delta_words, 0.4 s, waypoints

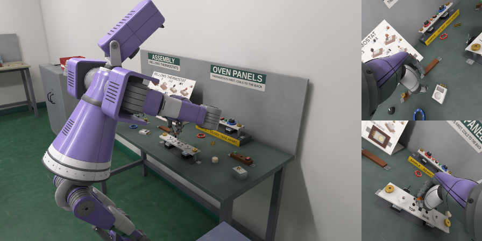R -31 589 1297, 3 100 2, 76 -4 65, 8, tips 15 37 124, 24 60 126, 6 60 125, -10 43 56. L -205 571 1534, 0 100 0, -91 0 -42, 32, tips 15 -23 124, 24 -70 125, 6 -70 125, -10 -40 65. Base. Camera 1493, 0 37 93, 100 0 0

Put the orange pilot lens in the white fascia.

R left 1 down 4 tipaway 0 close 8t502507498i499494498m500499499r500501500 L right 0 open 1t500500500i500499500m500500500r500500499 B500500500
